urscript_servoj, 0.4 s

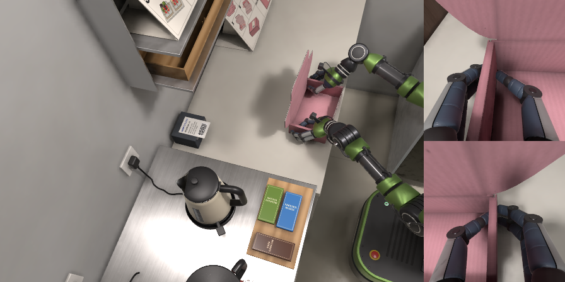R joints 24 9 87 54 -83 45, 633 -324 36, 69 3 -72, 6 -100 2, 4, tips 0 -10 144, 12 12 146, -12 10 146. L joints -37 12 77 4 -30 101, 628 -101 27, 83 12 -55, 3 -99 -16, 6, tips 0 10 144, 12 -14 148, -12 -12 146. Torso joints 624. Base. Camera 471 605 1386, 30 -36 -88, -91 -38 -16
servoj([0.4171, 0.1555, 1.5167, 0.9483, -1.4453, 0.7862]) # right
rq_move(247) # right
set_thumb([0.000, -0.010, 0.144]) # right
set_index([0.012, 0.012, 0.146]) # right
set_middle([-0.012, 0.010, 0.146]) # right
servoj([-0.6533, 0.2060, 1.3419, 0.0727, -0.5299, 1.7645]) # left
rq_move(243) # left
set_thumb([0.000, 0.010, 0.144]) # left
set_index([0.012, -0.014, 0.148]) # left
set_middle([-0.012, -0.012, 0.146]) # left
set_torso([0.624])
set_base([0.000, 0.000, 0.0000])

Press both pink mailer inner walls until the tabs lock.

servoj([0.4296, 0.1384, 1.6501, 0.9426, -1.5214, 0.8718]) # right
rq_move(237) # right
set_thumb([0.000, -0.014, 0.144]) # right
set_index([0.012, 0.015, 0.146]) # right
set_middle([-0.012, 0.014, 0.146]) # right
servoj([-0.6483, 0.1566, 1.5214, 0.1267, -0.6238, 1.6893]) # left
rq_move(234) # left
set_thumb([0.000, 0.013, 0.144]) # left
set_index([0.012, -0.017, 0.149]) # left
set_middle([-0.012, -0.015, 0.147]) # left
set_base([0.000, 0.000, 0.0004])
